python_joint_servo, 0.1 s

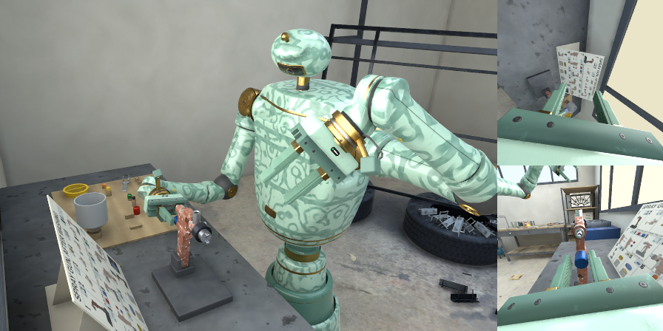R joints 23 1 -7 93 121 -98 -50, 459 1 172, 1 100 1, 99 -1 16, 32. L joints 2 90 42 112 -100 94 -110, 438 402 435, 62 -35 -71, 70 -18 70, 52. Torso joints 338. Base. Camera 805 868 708, -51 -78 -37, -85 53 4
right.servo_j([0.403, 0.020, -0.130, 1.618, 2.118, -1.719, -0.880])
right.gripper.move(0.032)
left.servo_j([0.032, 1.574, 0.728, 1.947, -1.752, 1.641, -1.922])
left.gripper.move(0.052)
torso.move(0.338)
base.move(0.000, 0.000, 0.000)

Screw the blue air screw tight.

right.servo_j([0.392, -0.048, -0.062, 1.620, 2.098, -1.815, -1.310])
base.move(0.000, 0.000, -0.001)
